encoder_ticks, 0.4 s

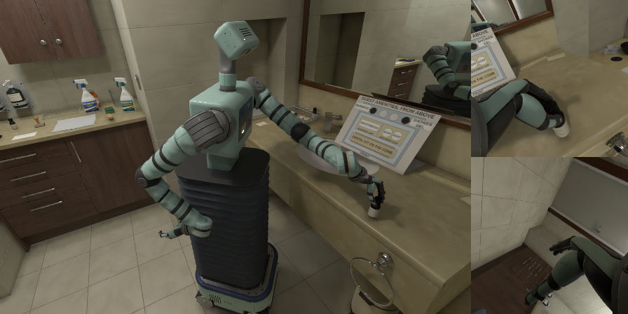R joints -52 14 -15 102 69 -147 158, -211 -231 234, -71 62 -34, -60 -78 -18, 81, tips 13 -10 103, 18 89 104, 3 90 105. L joints 62 -1 -47 59 29 -97 142, 602 -65 422, 32 -32 -89, -71 -71 -1, 16, tips 12 -23 104, 17 -51 106, 3 -51 105. Torso joints 285. Base. Camera 351 -858 1028, -30 81 -50, 95 31 -6
1459,2205,1874,3209,2835,372,3845,81,13,-10,103,18,89,104,3,90,105,2750,2033,1513,2718,2372,948,3664,16,12,-23,104,17,-51,106,3,-51,105,285,0,0,2048

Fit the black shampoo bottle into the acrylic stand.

1457,2204,1875,3212,2836,370,3847,81,13,-10,103,18,89,104,3,90,105,2695,2085,1579,2894,2416,784,3684,0,14,-39,100,17,-40,102,3,-48,104,284,0,0,2048
